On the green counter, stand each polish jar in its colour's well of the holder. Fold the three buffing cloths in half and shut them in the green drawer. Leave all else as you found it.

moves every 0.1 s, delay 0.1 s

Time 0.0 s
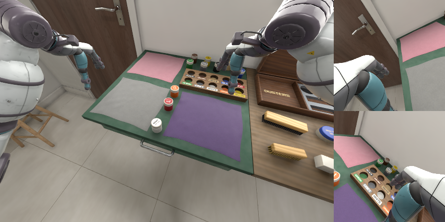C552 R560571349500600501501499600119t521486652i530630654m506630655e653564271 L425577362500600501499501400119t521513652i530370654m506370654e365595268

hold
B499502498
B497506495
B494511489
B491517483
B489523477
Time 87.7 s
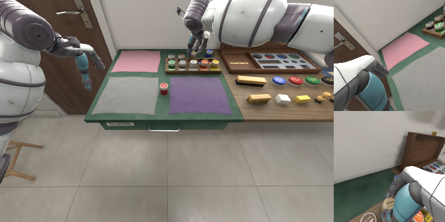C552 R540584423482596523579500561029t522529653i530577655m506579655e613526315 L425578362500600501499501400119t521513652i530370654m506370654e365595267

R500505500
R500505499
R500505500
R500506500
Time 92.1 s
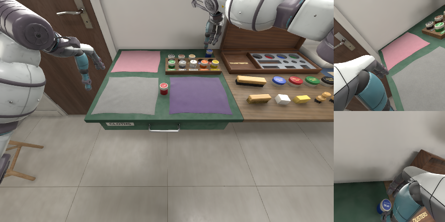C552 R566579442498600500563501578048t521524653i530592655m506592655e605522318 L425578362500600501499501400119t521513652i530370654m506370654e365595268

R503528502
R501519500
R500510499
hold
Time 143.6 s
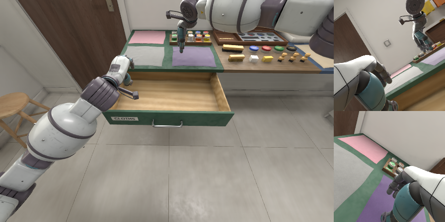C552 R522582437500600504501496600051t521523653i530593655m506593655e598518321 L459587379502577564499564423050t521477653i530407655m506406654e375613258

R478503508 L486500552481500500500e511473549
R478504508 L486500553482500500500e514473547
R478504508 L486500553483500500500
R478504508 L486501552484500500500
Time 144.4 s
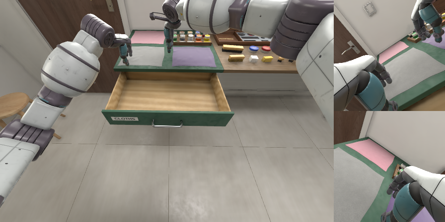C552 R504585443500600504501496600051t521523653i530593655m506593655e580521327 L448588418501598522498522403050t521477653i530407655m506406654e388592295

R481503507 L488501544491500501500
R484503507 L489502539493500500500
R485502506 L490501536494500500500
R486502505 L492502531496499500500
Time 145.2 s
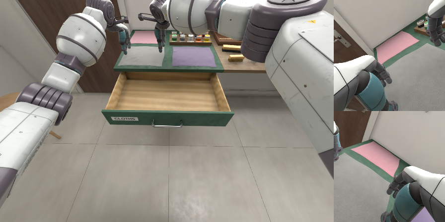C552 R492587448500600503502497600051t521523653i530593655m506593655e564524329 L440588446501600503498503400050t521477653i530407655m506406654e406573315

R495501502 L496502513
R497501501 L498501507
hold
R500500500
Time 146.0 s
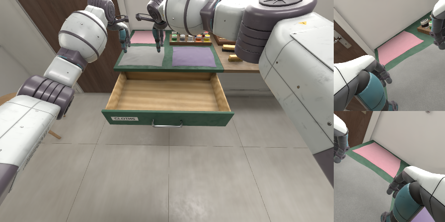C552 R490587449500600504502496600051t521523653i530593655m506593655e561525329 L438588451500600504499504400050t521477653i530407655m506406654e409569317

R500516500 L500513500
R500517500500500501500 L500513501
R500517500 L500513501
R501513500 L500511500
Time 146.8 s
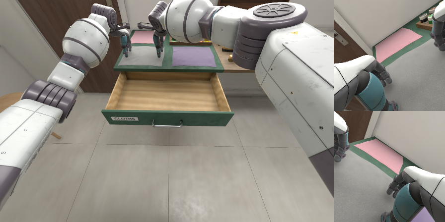C552 R490595449500600504502496600051t521523653i530593655m506593655e561529329 L438595452500600504499504400050t521477653i530407655m506406654e409573316

hold
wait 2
R500501500 L500501500
R500503500 L500502500
R500504500 L500504500
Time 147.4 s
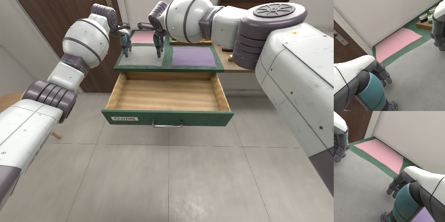C552 R490596449500600504502496600051t521523653i530593655m506593655e561529329 L438595452500600504499504400050t521477653i530407655m506406654e409573316

R500504500 L500504500
R500503500 L500504500
R500503500 L500503500
R500503501 L500504500
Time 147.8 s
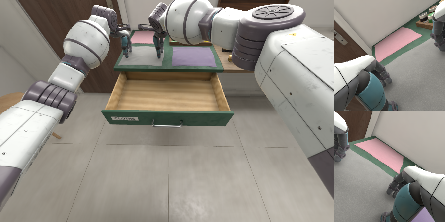C552 R490597449500600504502496600051t521523653i530593655m506593655e561530329 L438597452500600504499504400050t521477653i530407655m506406654e409573316

R500504501
R499505501
hold
L500505501t501501500
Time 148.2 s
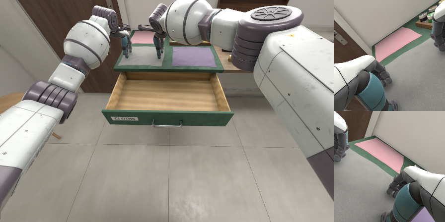C552 R490597449499600504502496600051t521523653i530593655m506593655e560531330 L438597452500600504499504400050t521477653i530407655m506406654e409573316

Rt501502500i500498500m500498500 Lt501499500i500502500m500501500
Rt501504500 Lt501497500
Rt501511499i500493499m500496499 Lt501489499i500507499m500503500
R500504501t501503500i500498500m500499500 Lt502480497i500512498m500506499
Rt501500500m500498500 L499505502t502478496i500513498m500507499
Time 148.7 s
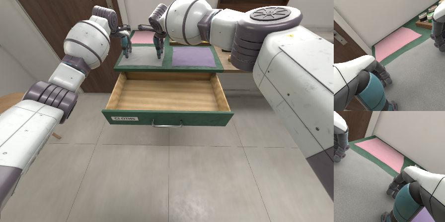C552 R489598449499600503502497600047t521524653i530591654m506591655e560531330 L438597452500600504498504400047t521476653i530410654m506408654e409573317

Rt501502500i500500501m500499500 Lt503474494i500514497m500509498
R500505501t501510498i500495499m500496499 Lt499509502i500494502m500499501
Rt502522496i500487497m500493498 L500504501t499511503i500495502m500499501
R500504501t503536490i499479494m500489497 Lt499509503i500497502m500500501
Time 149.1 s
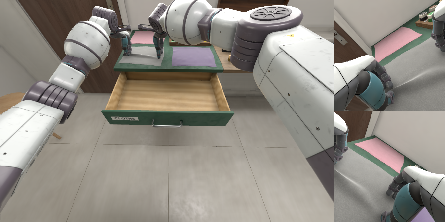C552 R490598449499600503502497600044t521524653i530588655m506589654e560531330 L438598452500600504498504400014t523453649i530423652m506415653e409574316

Rt503533490i499481495m500489497 Lt500500501i500503500m500502500
Rt502517495i500489498 L499506500t500500501
R500502501t498476507i501515505m500506503 L499506500t500502501i500500499
R500503501t498470508i501517504 L499505500t499506501i500497500
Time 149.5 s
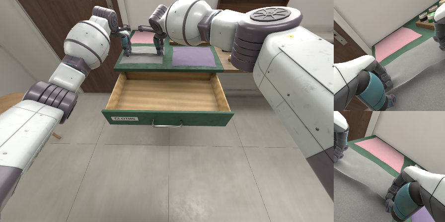C552 R490598449500600504502496600000t523555646i529572651m506577651e560531330 L438597452500600504498504400023t522461652i530420654m506415654e409574316

Rt498469507i500518504 Lt499509502i500495501m500500501
Rt499482503 Li500495501
Rt498485502i499500500 Lt499511502
Rt498488502i500494499m500498500 Lt499509502i500501500m500502500
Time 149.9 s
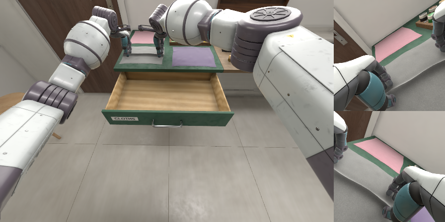C552 R490598450499600504502496600032t522535652i530589656m506585655e560531330 L438597452500600504499504400025t522461652i530416655m506416654e409574316

Ri500493499 Lt499510502
R499505499t500501500i500494498m500498499 Lt498511502
Rt501512497i500491497m500496498 Lt498511502
Rt502520495i500488497m500494498 Lt499506501i500501500m500502500
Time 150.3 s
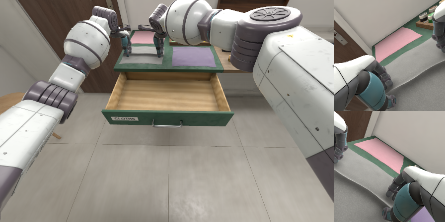C552 R490598450499600504502496600028t522535653i530583654m506583654e560531330 L438597452500600504499504400026t522463652i530417655m506417654e409573316

Rt503528491i500484495m500491497 Lt500499500i500503500
R500503501t503528489i500484495m501491497 Lt501488497i500509498m500504499
Rt501514495i500491497m501493498 Lt502479494i500515496m500507498
R500502501t500506498i500495499m500498500 L499505501i500512496
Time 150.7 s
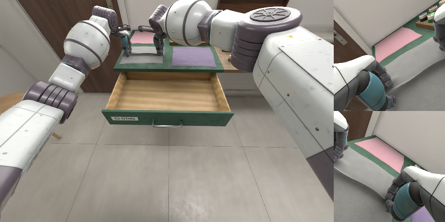C552 R490599449500600504502496600000t523554648i530571651m506575651e560531330 L438597452500600504499504400023t522463652i530421654m506419654e409573316

R500503501t500500501i500497500m500501502 Lt500491498i500505499m500504499
R500504501t499494503i500501501m499503503 Lt498518505i500489503m500496502
R500501501t499492504i500502502 L500501501t498522505i500487503
Rt499494503 L500501501t498519504i500489503m500494502
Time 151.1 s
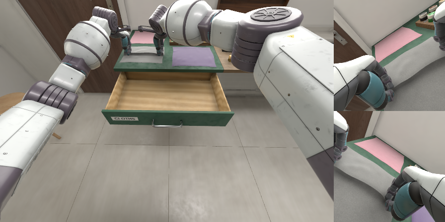C552 R490598449499600504502496600000t523553649i530572652m506573652e560531330 L438598452500600504498504400005t523451650i530428652m506423653e409574316

Rt499497502i500501501m500501501 Lt499513502i500496501
R500502500i500499500m500499501 Lt499509502i500501500m500499500
Rt500499500 Lm500501499
hold
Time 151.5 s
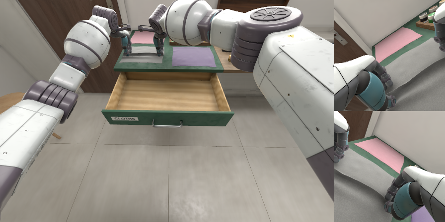C552 R490598449499600504502496600003t522550651i530572653m506574654e560531330 L438597452500600504499504400027t521465653i530418655m506418655e410573317

Rt499497501 Li500501500m500501500
Rt499497501i500501500 Lt500507501
R500503501t499496501i500501501 L499504500
R500503503t499496501i500502501 L499504501
R500503503m500501501 L499504502
R500503504t499496501 L500504502
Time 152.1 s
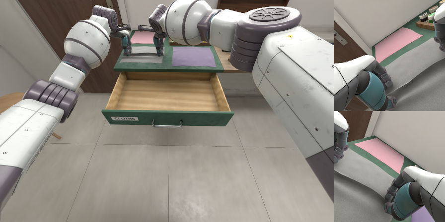C552 R489598450499600504502496600005t522547652i530573654m506572654e559531330 L438597453500600504499504400027t521466654i530419655m506419655e410573317

R501504504 L500504502t499505500
R501504504 L500504503
R501503504 L499504503t500503500
R501504505t500499501m500501500 L499504503
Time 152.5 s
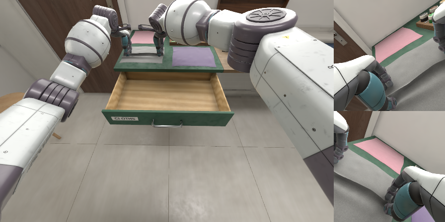C552 R489598451499600504502496600009t521544652i530574654m506573654e558532330 L438597454500600504498504400030t521469653i530419655m506419655e411572317

R501504505i500501500 L499504503t500500501
R501504505 Lt500498500
Rt500499500i500502500m500502500 L500505503
Rt500495499i500505500m500506500 L500505502t500496499
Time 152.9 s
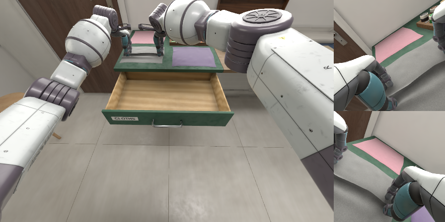C552 R489597452499600503502497600014t522540654i530574654m506574654e556532330 L438597454500600504499504400031t521470654i530419655m506419655e411572318

R500502501500500500500t500493499i500506500m500507500 L500502501500500500500t499495499
Rt499493499m500505500 Lt500493499
Rt499494500 Lt500493499
Rt499495500 Lt500494499
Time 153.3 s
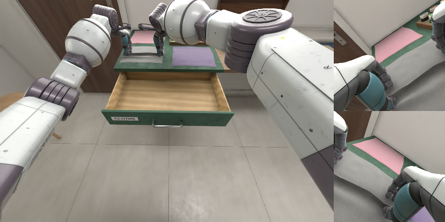C552 R490598452499600503502497600024t522536652i530580654m506580654e556532330 L438597454500600503498503400029t521468654i530419655m506419655e412571318

Rt499496501 Lt500495500
Lt500496500
Rt500498501
R500501501t500499501 L500502502t500497500i500504500m500504500
R500501503 L500502504t500494500i500506500m500505500
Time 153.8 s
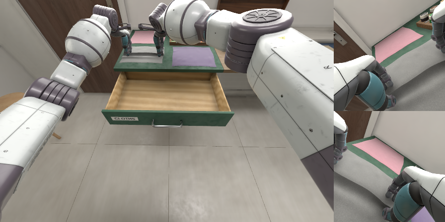C552 R490598452499600503502497600027t521534653i530581654m506581654e556532330 L438597454500600503499503400024t521463653i530419655m506419655e411571318

R500502505 L500502506i500506500m500505500
R500502506 L500502507t500493500i500506500m500506500
R500502507t500502500 L500502507t500493500i500506500m500505500
R501502507t500504500 L500502507t500493500i500506500m500506500
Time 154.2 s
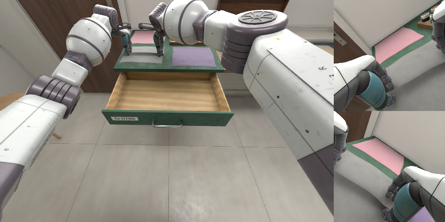C552 R489597454499600503502497600030t521531654i530581654m506581654e554533330 L438597456500600503499503400013t521459654i530426655m506426655e413570319

R500502506 L500502506t500492499i500507500m500506500
Rt501505499 L500503504t500491499i500507500m500506500
Rt501505499 Lt500491499i500507500m500506500
Lt501496499i500507499m500506500
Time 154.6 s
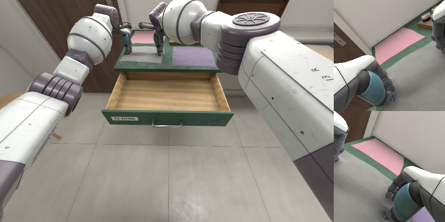C552 R489597455499600503502497600026t521534654i530581654m506581654e551533330 L439597458500600503498503400002t521455655i530433656m506432655e415568320

Lm500507499
Rt500503499 Lt501487496i499509497m500504498
Lt503472490i499517493m500507495
Lt505460482i498525488m501510493
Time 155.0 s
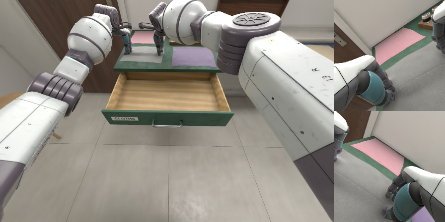C552 R489597455499600503502497600024t522536653i530581654m506581654e551533330 L439597458500600504499504400000t522451654i530437655m506437655e415568320

Rt500501500 Lt505461481i498526487m501511493
Lm501508496
Rt500500501 L499502501
L499503501
Rt500499500
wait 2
Rt499498500
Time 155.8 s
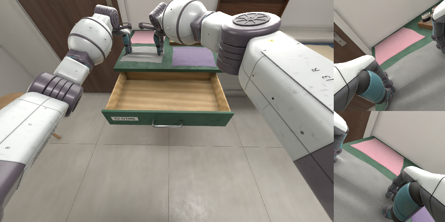C552 R489598455499600503502497600024t522536653i530581654m506581654e551533330 L439597458500600504499504400000t520446653i531438655m506441652e415569320

hold
Rt499498500
hold
Rt499498500
hold
hold
Rt500498501
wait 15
R500502500t500495500i500502500m500502500 Lt506465482i497526487m500506496
R500502499t500491500i500505500m500506500 L499503499t504480490i498513493m500497499
R500503498t500486500i500509500m500509500 L499503498t502511500i499489500m500479502
R500503497t499482500i500511500m500511500 L499503497t502527502i500476500m500471504
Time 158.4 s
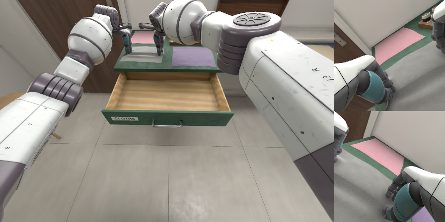C552 R490598455499600503502497600028t522534653i530582654m506583654e551533330 L439597458500600504499504400000t520445652i531437655m506440652e415569320

R499503497t499481499i500509500m500509500 L498503497t503527502i500473500m499468503
R499503496t499483499m500505500 L499502497t500529501i500471499m500480500
R499503496t500487500 L499503496t499524500i499484499m500487499
R500502496 L500503496t499521500i500495500m501496500
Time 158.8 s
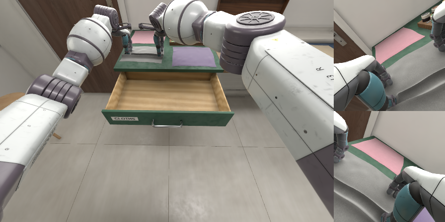C552 R490598454499600503502497600055t521519652i530594654m506594654e553533330 L438597457500600504499504400038t522467653i530410655m505408655e414570319

R500502496t501505501i500496500m500498500 L500503496t499516500i500501501m500500501
R500503497t501520499i499489499m500494499 L500503496m500502501
R499503497t502532495i499483497m500491498 L500503496t500502500i500501500m499500500
R499503498t502531495i500484497m500491498 L500503497t501488500i500504499m500502499
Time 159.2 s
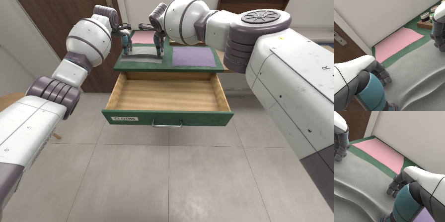C552 R490598452499600503502497600053t521518653i530590654m506592654e556532330 L438597455500600504499504400059t521483652i530405655m506404655e412571318

R499503498t500492501i500510501m500505501 L500503497t502476498i500510499m500505499
R500501497m500509502 L500503497t502467494i500516497m501508498
R500501497m500510502 L500503497t502471494i500514497m500508498
R500503497t499485502i500506501 L500502497t499514502i500492501m500497501
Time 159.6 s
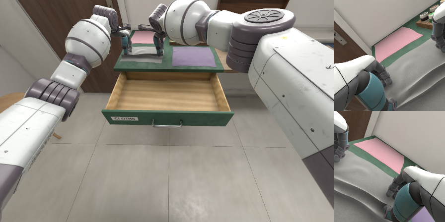C552 R489598451499600504502496600036t522534651i530589654m506591654e557532330 L438597453500600503499503400033t522465651i530414653m506409654e411572318

R500504496t499487502m500501500 L500501497t498527505m500494502
R500504496t499487502 L499500497t498531505m500493502
R500504496t499487502 L499502497
R500504496t499488501m500499500 L499503497t500512501m500499500
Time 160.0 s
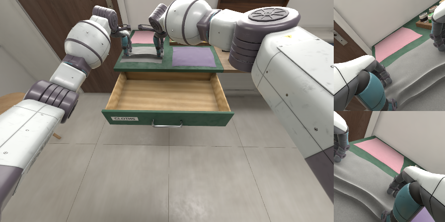C552 R489598450499600503502497600049t522525653i530595655m506595655e559531330 L438597452500600504499504400048t521475653i530407654m506406655e410573317

R499504496t499488501 L500503497
R499504497t499488500 L500503497m500501500
hold
hold
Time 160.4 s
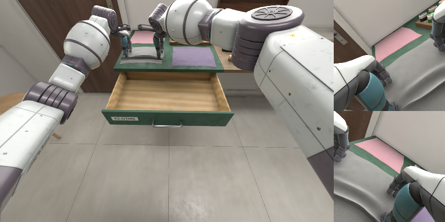C552 R489597449499600503502497600053t521521654i530595655m506595655e560531330 L438597451500600504499504400055t521481653i530406654m506405655e409574316

Lt499505500
Rt500494500 Lt499504500
hold
Rt500495501 Lt499503500
Rt500496501 Lt499498500i500503500m500504500
L500503498t500495500i500504500m500505500
Rt500496500 L500503497
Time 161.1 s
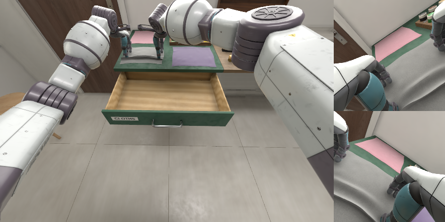C552 R489597449499600503502497600055t521519654i530595655m506595655e560531330 L438597451500600503499503400052t521480653i530408654m506408655e409574316

Rt500497500 L499503497t500495500
L499503498i500501500m500501500
Rt500497500 L500504497t500487498i500508499m500505499
Rt501498500 L500504498t501477495i500515497m500509498
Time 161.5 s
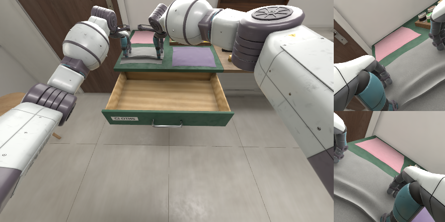C552 R489597449499600503502497600055t521520654i530595655m506595655e560531330 L438597450500600503499503400044t522475653i530411654m506411655e408575315

Lt501476494i500516496m500510497
R500505501500500500500t501498500 L500504501t499507501i500493501m500496500
R500505501499500500500t501499500 L500503501498500500500t498519504m500492502
R500505501498500499500 Lt498522505i500487503m500489503
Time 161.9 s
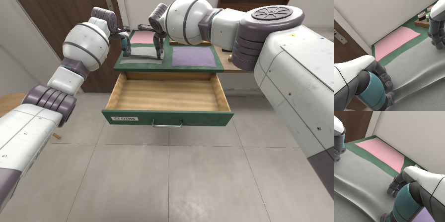C552 R489598449499600503502497600055t521519653i530595655m506595655e560531330 L438598449500600504499504400020t522459650i530420653m506417653e407576315

R499505501498500499500t501500500 L500505502497500500500t499517503i500493501m500493502
R499505501498500499500 L500506502497500500500t500513501i500498500m500495501
R500505501497500500500t500501500 L500506501497500500500t500512501i500499500m500495501
R500505502t500502500 L500506501497501501500t500509501
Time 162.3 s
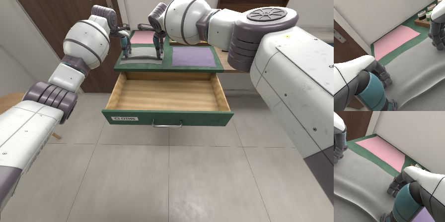C552 R489598449500600500502500600055t522520653i529595655m506595654e558531330 L438597450500600500499500400044t521475653i530411654m506411654e409574317

Ri501499500 Lt500502501i500499501
Lt500490499i500502500m500500501
L500506501t501478496i500508498m500504499
Lt502471493i500514497m500508498
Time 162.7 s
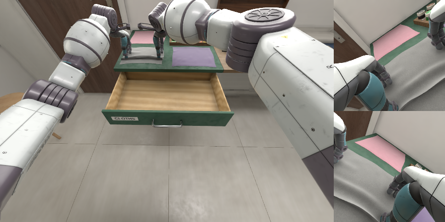C552 R489598449500600499502501600053t522521653i530594655m506594654e557532330 L438597450499600499498499400046t521476654i530411654m506410654e410573317

Lt502481496i500511498
Lt499511502i500493502m500499501
R500501501500500500500m500501500 L500501501500500500500
Lt498518503m500495502
